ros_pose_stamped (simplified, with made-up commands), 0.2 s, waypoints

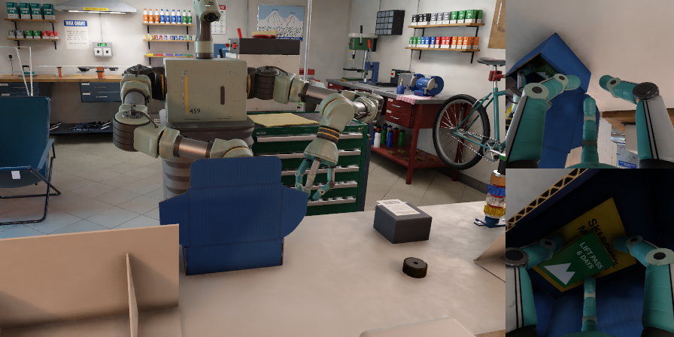R 530 18 878, 4 0 -100, 87 50 4, 73, tips 0 -47 147, 37 21 147, -38 22 147. L 508 222 1003, 22 -37 -90, 9 93 -36, 30, tips 0 23 147, 20 -12 146, -20 -12 147. Base. Camera 1458 -171 1393, -92 23 -30, 23 97 2
right_pose: {position: {x: 0.5300, y: 0.0185, z: 0.8784}, orientation: {x: 0.500, y: 0.866, z: 0.013, w: 0.018}}
right_gripper: {position: 0.0733}
right_thumb: {thumb_x: 0.0000, thumb_y: -0.0469, thumb_z: 0.1472}
right_index: {index_x: 0.0373, index_y: 0.0214, index_z: 0.1471}
right_middle: {middle_x: -0.0381, middle_y: 0.0222, middle_z: 0.1466}
left_pose: {position: {x: 0.5076, y: 0.2219, z: 1.0031}, orientation: {x: 0.022, y: 0.975, z: -0.186, w: 0.118}}
left_gripper: {position: 0.0300}
left_thumb: {thumb_x: 0.0000, thumb_y: 0.0230, thumb_z: 0.1468}
left_index: {index_x: 0.0197, index_y: -0.0117, index_z: 0.1465}
left_middle: {middle_x: -0.0200, middle_y: -0.0116, middle_z: 0.1466}
base: {forward: 0.0000, left: 0.0000, turn_left: 0.000}

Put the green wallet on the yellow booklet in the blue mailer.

right_pose: {position: {x: 0.5298, y: 0.0181, z: 0.8772}, orientation: {x: 0.499, y: 0.866, z: 0.015, w: 0.020}}
right_gripper: {position: 0.0728}
right_thumb: {thumb_x: 0.0000, thumb_y: -0.0463, thumb_z: 0.1467}
right_index: {index_x: 0.0380, index_y: 0.0224, index_z: 0.1473}
right_middle: {middle_x: -0.0376, middle_y: 0.0221, middle_z: 0.1466}
left_pose: {position: {x: 0.5074, y: 0.2218, z: 1.0034}, orientation: {x: 0.022, y: 0.975, z: -0.186, w: 0.118}}
left_gripper: {position: 0.0298}
left_index: {index_x: 0.0197, index_y: -0.0118, index_z: 0.1464}
left_middle: {middle_x: -0.0203, middle_y: -0.0118, middle_z: 0.1467}
base: {forward: 0.0000, left: -0.0001, turn_left: 0.000}
